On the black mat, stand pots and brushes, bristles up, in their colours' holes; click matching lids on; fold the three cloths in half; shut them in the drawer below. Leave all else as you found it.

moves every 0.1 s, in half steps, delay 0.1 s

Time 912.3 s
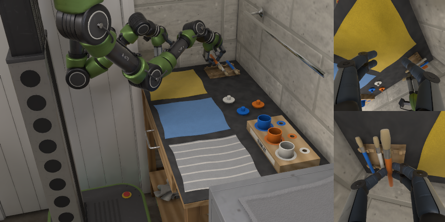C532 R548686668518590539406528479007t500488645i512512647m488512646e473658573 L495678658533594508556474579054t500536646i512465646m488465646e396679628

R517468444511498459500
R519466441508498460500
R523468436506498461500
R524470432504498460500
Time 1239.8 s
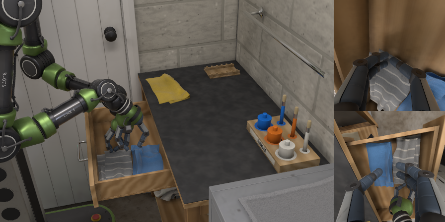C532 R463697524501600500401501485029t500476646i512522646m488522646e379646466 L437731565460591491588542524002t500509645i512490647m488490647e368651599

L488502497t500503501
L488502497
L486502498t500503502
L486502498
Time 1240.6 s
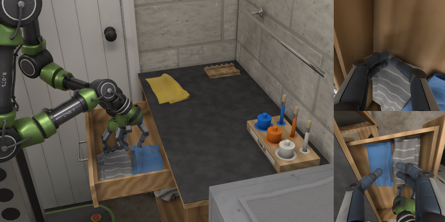C532 R463697524501600500401501485029t500476646i512522646m488522646e379646466 L433731564460591491588541524003t500510646i512490647m488490647e365650601

L486502498
L486502498
L487502499
L487502499
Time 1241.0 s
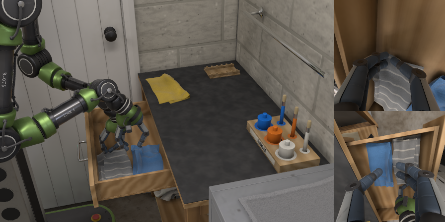C532 R462697524501600500401501485029t500476646i512522646m488522646e379646466 L431731563460591491588541524003t500511646i512490647m488490647e364650602

L489502500
hold
Lt500502500
L496502500
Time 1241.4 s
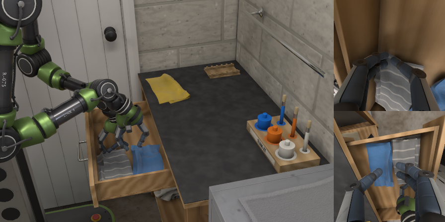C532 R462697524501600500401501485029t500476646i512522646m488522646e379646466 L430731563460591491588541524003t500511646i512490647m488490647e363650602

hold
hold
hold
L501488503
L505472504
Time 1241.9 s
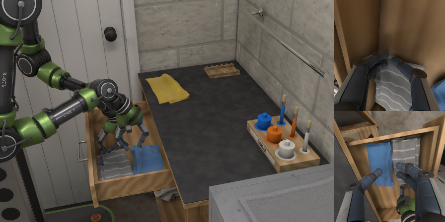C532 R463697524501600500401501485029t500476646i512522646m488522646e379646466 L430731563459591491588542524004t500512646i512490647m488490647e363650602

L512452507
L517438511t500499500
L522432516t500498500
L523430518
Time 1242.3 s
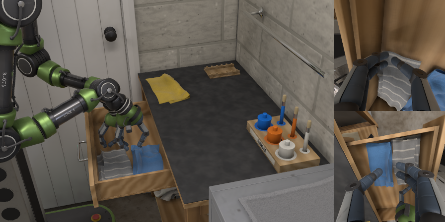C532 R462697524501600500401501485029t500476646i512522646m488522646e379646466 L432721565460591490588542524004t500512646i512490647m488490647e362650602

L526430522503500493500
L527432524504500484500
L528434527506498476500
L529438530507498473500
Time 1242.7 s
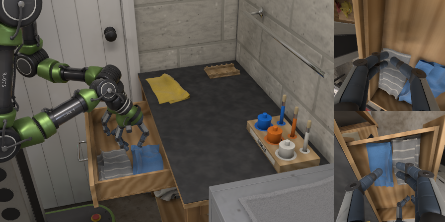C532 R463697524501600500401501485029t500476646i512522646m488522646e379646466 L437711568465593492590536525003t500511646i512490647m488490647e362650601

L528442527508498471500
L525450523509498473500
L518462519507498479500
L512472514504498484500
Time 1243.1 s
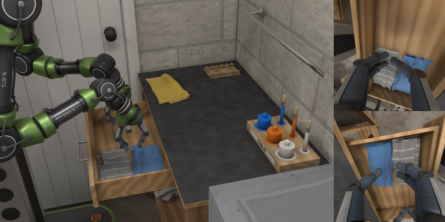C532 R462697524501600500401501485029t500476646i512522646m488522646e379646466 L442701573482598496594519528003t500511646i512490647m488490647e356648603

L508482508502498490500
L505488504
hold
hold
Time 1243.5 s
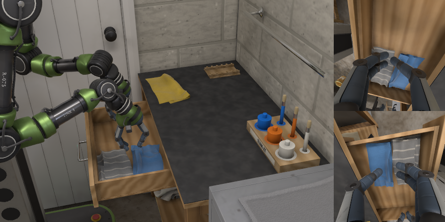C532 R462697524501600500401501485029t500476646i512522646m488522646e379646466 L444699574486599496595515529003t500511646i512490647m488490647e355648604

hold
B500501500
B500509500
B500523500
B500538500
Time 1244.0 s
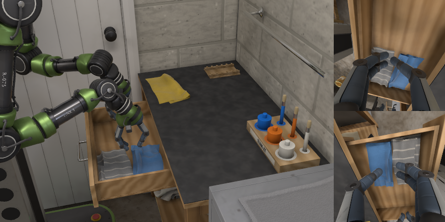C532 R462697525501600500401501485029t500476646i512522646m488522646e379646467 L443698575486599497595514529003t500511646i512490647m488490647e355648605

B501548500
B501553500
B500551500
L502498496 B500543500
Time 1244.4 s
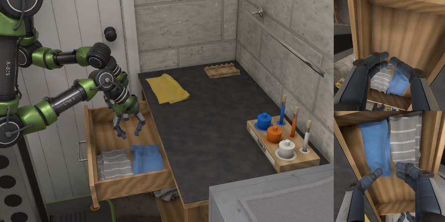C532 R457697548501600499401501484029t500476646i512522646m488522646e374646491 L438699598486599496595515529003t500511646i512490647m488490647e349648630

B500529500
B500513500
hold
hold
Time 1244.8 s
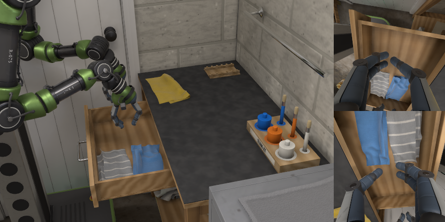C532 R455697558501600499401501485029t500476646i512522646m488522646e371646499 L436698609486599496595515529003t500511646i512490647m488490647e348648637

hold
hold
hold
hold
